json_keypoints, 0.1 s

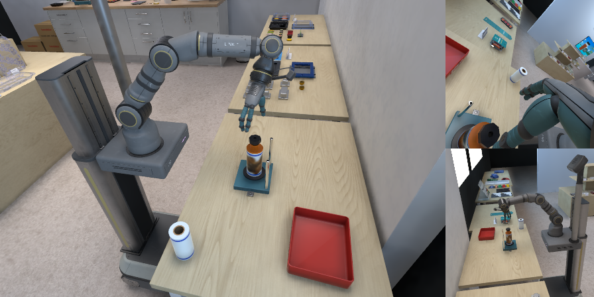R 505 -32 272, 3 2 -100, -44 -90 -3, 81, tips 13 -10 103, 18 89 104, 3 90 105. Base. Camera 590 -702 708, -22 75 -63, 97 23 -6
{"arm": {"points": [500.5, -34.2, 392.2, 526.8, 13.5, 274.0, 482.4, -76.7, 270.6], "thumb": [12.6, -10.3, 103.3], "index": [17.8, 89.0, 104.3], "middle": [3.4, 89.6, 105.3]}, "base": [0.0, 0.0, 0.000]}

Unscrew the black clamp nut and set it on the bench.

{"arm": {"points": [505.1, -17.6, 380.9, 526.1, 28.4, 261.0, 484.9, -63.4, 260.8]}, "base": [-0.1, 0.1, 0.000]}
